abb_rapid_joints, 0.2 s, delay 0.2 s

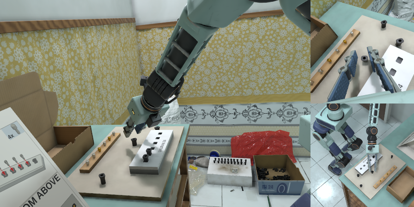R joints 145 -56 118 120 129 9 114, 544 -274 71, 40 -63 -67, -85 -52 -1, 30. Torso joints 282. Base. Camera 456 513 396, 1 -96 -29, -99 2 -11
MoveAbsJ [144.6,-56.1,118.0,119.8,128.8,8.9,113.7], vmax, fine, tool0;
g_MoveTo 29.8;
Set_torso [281.7];
Set_base [0.0,0.0,0.0];

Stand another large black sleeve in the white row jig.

MoveAbsJ [143.9,-61.3,117.4,119.6,132.0,11.7,114.5], vmax, fine, tool0;
Set_base [0.1,0.0,0.0];
